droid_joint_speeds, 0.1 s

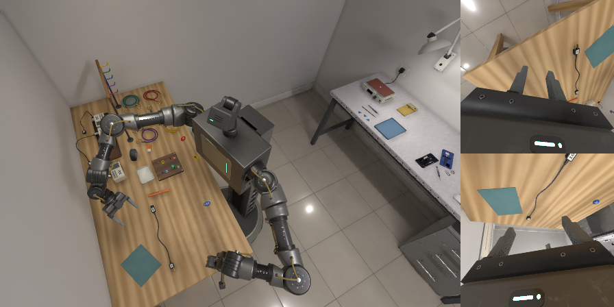R joints 102 25 -128 76 -31 46 47, 593 -145 209, -19 57 -80, -94 -35 -2, 95. L joints 67 65 -73 127 -74 -9 7, 420 314 162, 15 -28 -95, 59 -74 32, 38. Torso joints 785. Base. Camera 535 501 1450, -39 -40 -83, -74 67 3

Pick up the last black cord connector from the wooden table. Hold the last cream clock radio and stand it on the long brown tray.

[-0.09, 0.21, -0.06, -0.21, -0.28, 0.02, -1.79, 0.14, 0.21, -0.72, -0.42, -0.12, 0.08, -0.17, 0.89, 0.65, 0.007, 0.000, 0.000, 0.00]
